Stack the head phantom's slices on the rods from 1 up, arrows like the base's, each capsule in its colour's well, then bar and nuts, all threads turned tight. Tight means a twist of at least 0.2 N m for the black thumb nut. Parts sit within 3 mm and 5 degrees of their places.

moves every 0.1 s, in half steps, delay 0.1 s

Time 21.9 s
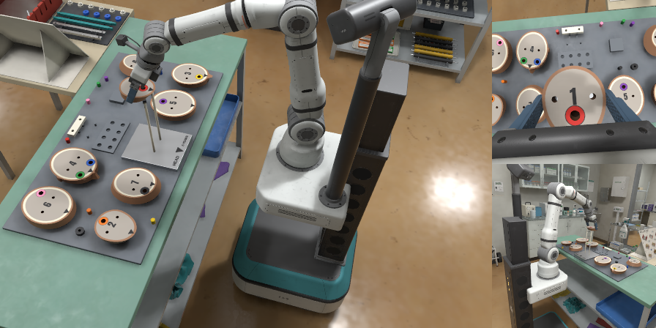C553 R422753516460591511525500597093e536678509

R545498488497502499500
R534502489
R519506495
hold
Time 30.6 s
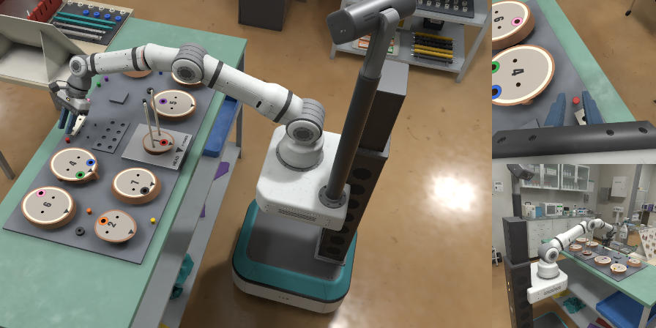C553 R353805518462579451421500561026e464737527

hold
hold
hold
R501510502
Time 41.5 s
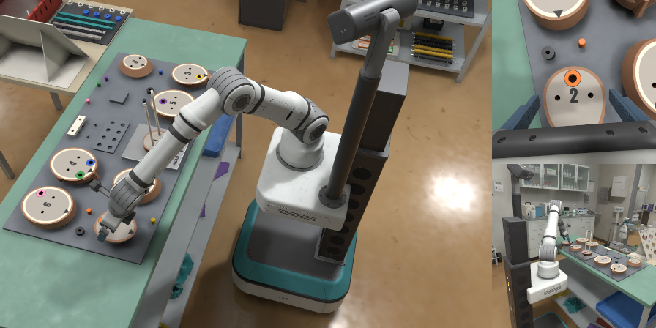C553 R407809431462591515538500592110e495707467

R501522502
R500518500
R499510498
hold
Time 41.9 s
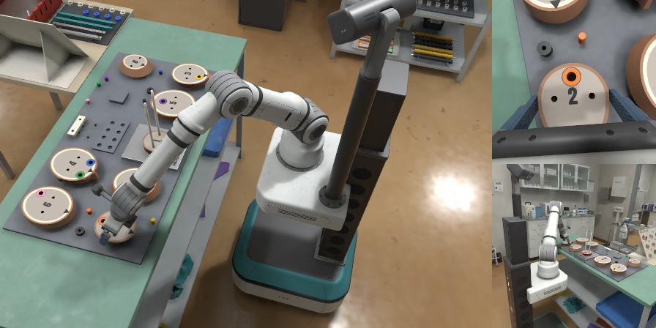C553 R407813431462591515538500592110e493709466

hold
R501500502500500500484
hold
hold
R500498500
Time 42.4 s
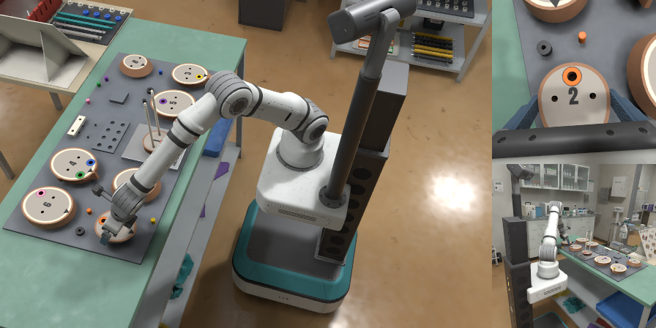C553 R407813432462591515538500592106e493709466

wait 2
R500486500
R500468500
R501438504
R505416513
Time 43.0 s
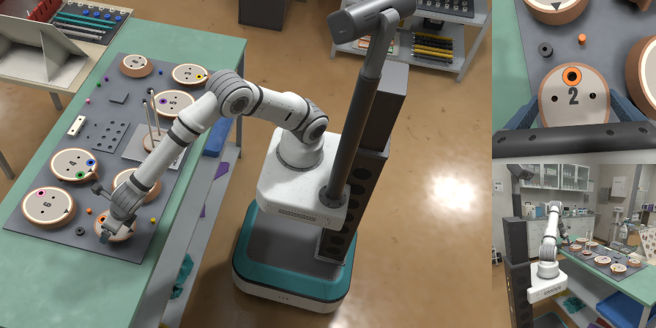C553 R407811432462591516538500592105e494708467

R512406532500498500500
R519408551
R521410563500498500500
R522414566500498500500
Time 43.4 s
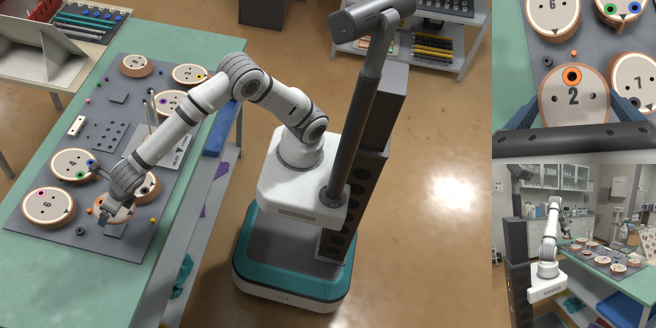C553 R409792438462591515537500593105e502698474

R521416569500496500500
R520420571
R520424578500498500500
R521428580500498500500
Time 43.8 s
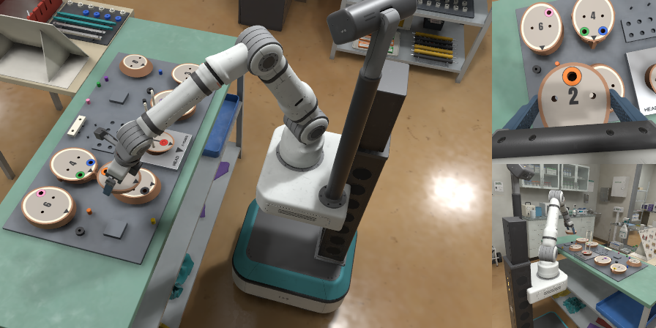C553 R414775453462591514535501594105e513688486

R522430583502496499500
R521434586
R521442590500496500500
R521448592500496500500
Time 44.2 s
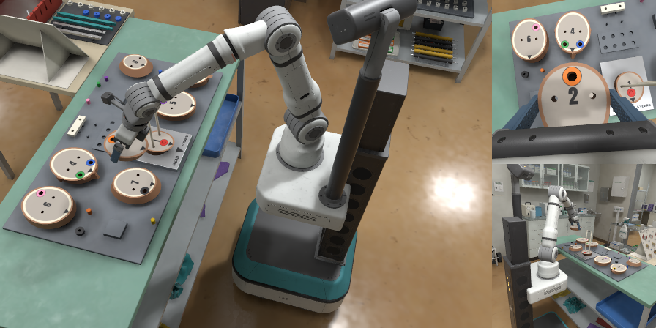C553 R419760470462591513533500594105e524682497

R523454596501496502500
R524462598503496501500
R526474604502496499500
R526484604500496500500
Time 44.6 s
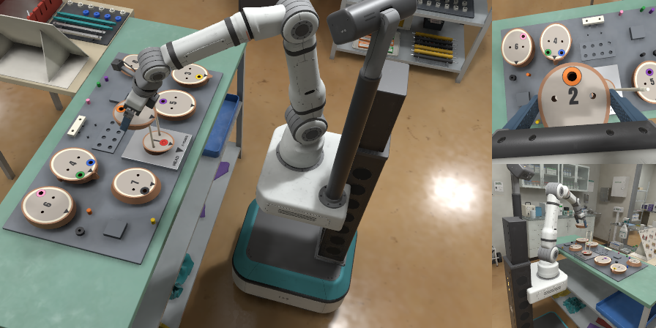C553 R424750491460591512529501596105e536678504

R525498591500496500500
R525508574502496499500
R519518544502496499500
R510520522
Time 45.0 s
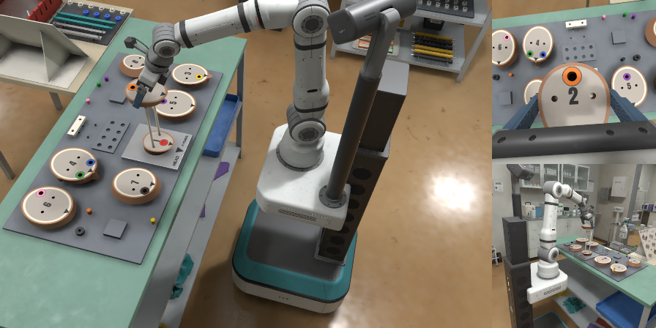C553 R430750510460591510526500597105e543677508

R505512507
hold
hold
R499500498
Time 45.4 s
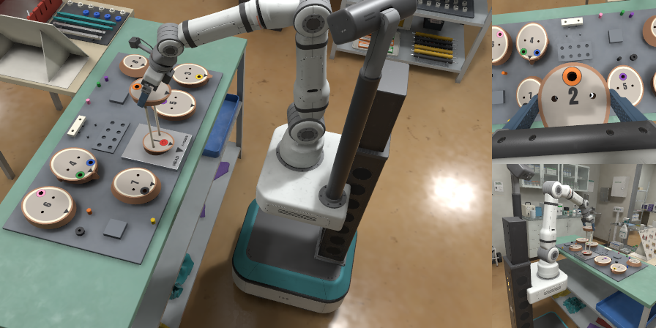C553 R431753513460591510525500597105e544677509

R499504498
R501508497499498498500
R502508499
R503510501
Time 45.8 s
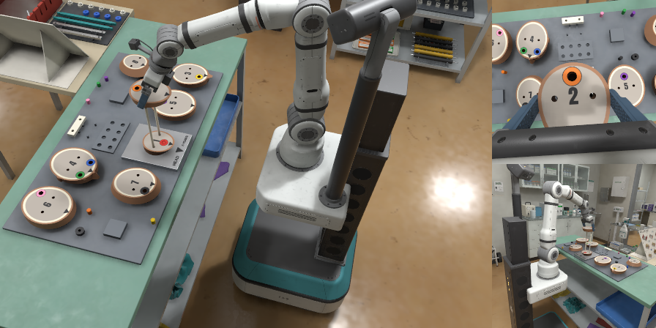C553 R431754513461591510524500597105e544677509

R502510499
R500510500
R500510500
R500510500
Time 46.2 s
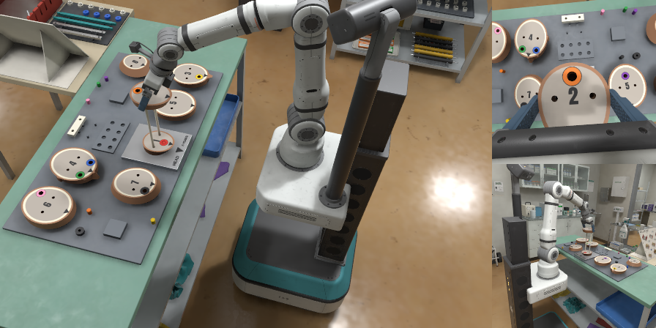C553 R431757513461592510524500597105e543677509

R502510499
R502510499
R500508500
R500508500
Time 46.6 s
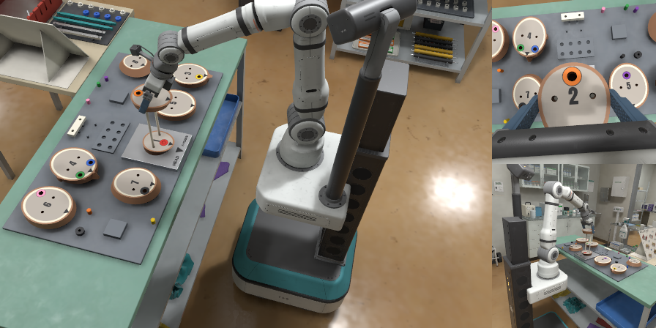C553 R431759513461592510524500597105e542677509

R502508499
R502506499
hold
hold
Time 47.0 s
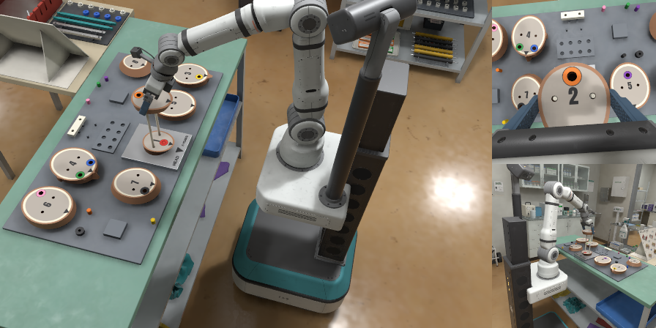C553 R431761513461592510524500597105e542677508

hold
R500510500
R500526500
R500550500
R502570499
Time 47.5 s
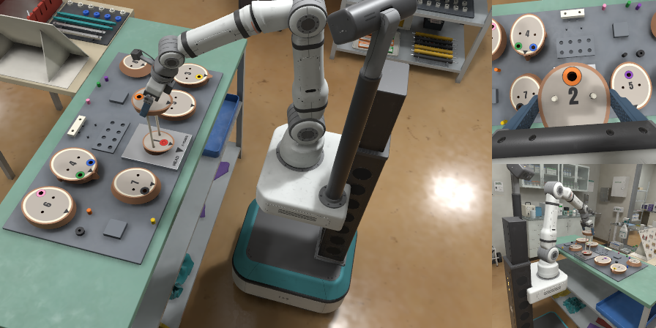C553 R431764513461592510524500597105e541677508

R502586499
R500592500
R502594499
R502592499
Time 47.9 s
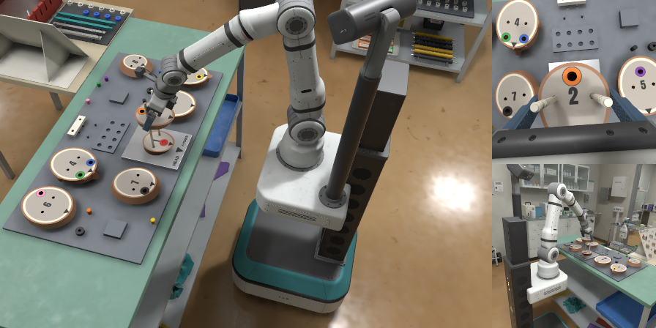C553 R431781513461591510524500597105e532679508

R502584499
R502574499
R502554499
R502534499
